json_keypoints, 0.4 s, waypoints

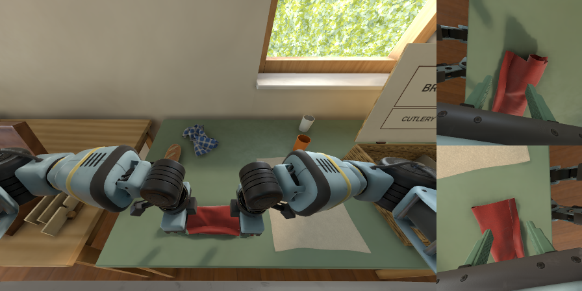R 336 -71 67, 0 5 -100, -100 0 0, 60. L 340 96 69, -1 -5 -100, 100 1 -1, 60. Base. Head 0 45. Camera 188 0 531, 71 0 -70, 0 -100 0
{"right": {"points": [336.2, -76.5, 186.7, 375.8, -71.0, 66.7, 295.9, -70.8, 67.0]}, "left": {"points": [340.7, 102.4, 188.8, 379.7, 96.5, 68.6, 299.7, 96.0, 69.3]}, "base": [0.0, 0.0, 0.000], "head": [0.002, 0.782]}

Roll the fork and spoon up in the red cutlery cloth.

{"right": {"points": [379.0, -73.1, 190.7, 418.1, -61.5, 70.9, 338.2, -61.4, 71.5]}, "left": {"points": [381.0, 95.1, 197.2, 420.3, 83.3, 77.5, 340.2, 83.0, 78.0]}, "head": [0.002, 0.784]}
